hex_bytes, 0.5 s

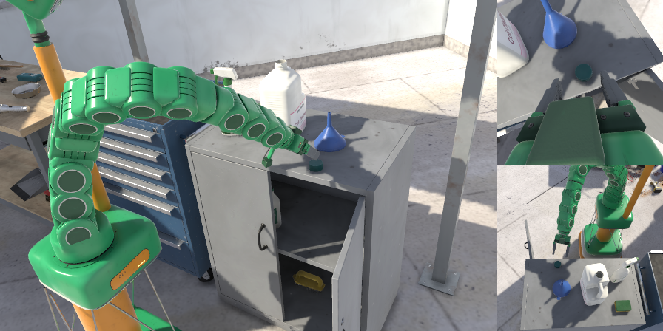R 100 707 1179, 51 70 50, 70 1 -72, 75. Camera 1693, -6 53 85, 99 11 0

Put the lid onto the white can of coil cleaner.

7D68158E68188017EB3BE
